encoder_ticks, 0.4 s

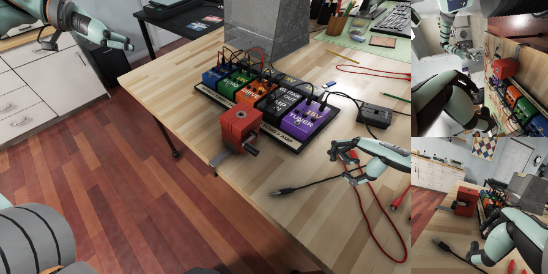R joints 119 72 -121 119 -5 10 130, 472 -78 114, -23 46 -86, 73 67 16, 14, tips 14 21 90, 14 58 92, 5 37 62. L joints 135 114 -115 89 -47 84 24, 498 426 300, 73 -23 -64, 29 96 -1, 20, tips 13 -17 91, 14 -62 92, 5 -37 62. Torso joints 163. Base. Head 28 38. Camera 189 41 482, 53 36 -76, 45 -89 -11
3407,2862,672,3398,1989,2157,3529,14,14,21,90,14,58,92,5,37,62,3582,3341,743,3060,1511,3008,2323,20,13,-17,91,14,-62,92,5,-37,62,163,0,0,2048,2362,2483

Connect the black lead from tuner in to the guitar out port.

3395,2761,632,3365,2076,2088,3620,14,14,21,91,14,58,92,5,37,62,3582,3341,743,3061,1511,3008,2323,19,13,-17,91,14,-62,92,5,-37,63,163,0,0,2048,2362,2483
